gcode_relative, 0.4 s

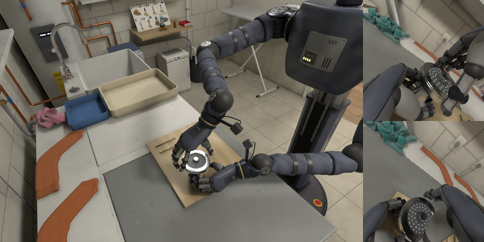R 651 -31 128, 0 0 -100, 100 -10 0, 96, tips 15 -15 122, 21 104 125, 3 109 124, -13 109 120, -28 107 100. L 648 -30 69, 39 -88 -28, -91 -41 0, 46, tips 16 -16 124, 21 -77 125, 4 -78 125, -13 -76 122, -28 -72 109. Base. Camera 904 351 684, -38 -67 -64, -84 54 -8

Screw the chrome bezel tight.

T1 G91 G1 X-1.4 Y0.5 Z0.3 A-0.3 B-0.1 C39.1 S96.0
T1 M100 (middle) 1.0 0.6 0.1
T1 M100 (little) 0.4 -0.9 0.0
T2 G91 G1 X0.0 Y0.0 Z0.0 A0.0 B0.0 C0.0 S31.5
